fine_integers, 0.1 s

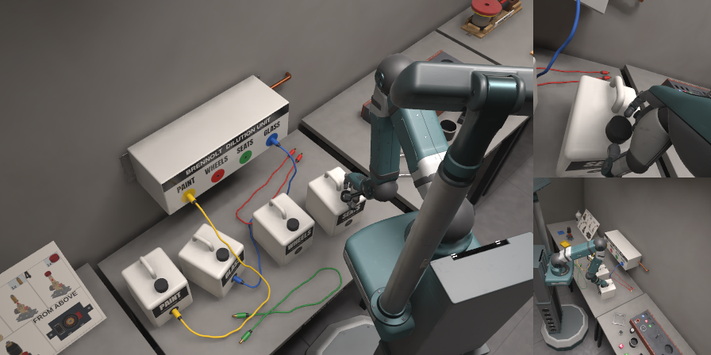R 413 34 158, 5 20 -98, 97 -24 0, 32, tips 16 15 108, 17 80 109, 6 44 67. Base. Camera -395 564 1469, 58 -18 -79, -30 -95 0
41343,3389,15750,-23645,-18589,-2454,3190,1635,1523,10828,1719,8045,10930,612,4382,6750,0,0,0

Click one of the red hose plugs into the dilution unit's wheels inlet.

41203,2918,18241,-23817,-18390,-2470,3184,1622,1416,10821,1598,7965,10878,612,4382,7350,4,0,-1
